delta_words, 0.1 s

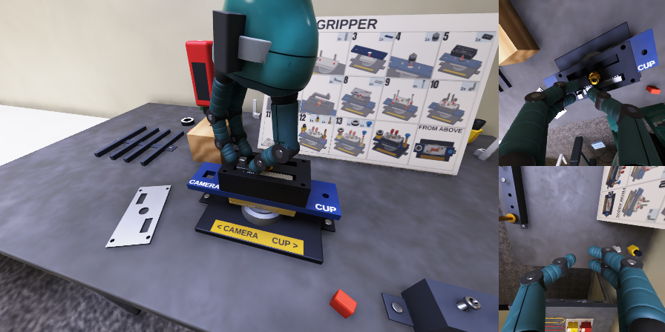R 458 -5 189, 0 100 5, 12 -5 99, 18, tips 0 -18 145, 12 17 147, -12 17 147. L -3 119 175, -11 99 12, 72 16 -68, 13, tips 0 17 145, 12 -11 145, -12 -16 147. Base. Head 0 38. Camera 233, 0 61 79, 100 0 0

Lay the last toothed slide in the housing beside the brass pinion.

R right 50 down 29 away 20 tipaway 1 cw 13 tipright 1 open 1t500500500i500500500m500500500 L left 1 up 16 open 3t500501500i500495501m500499500
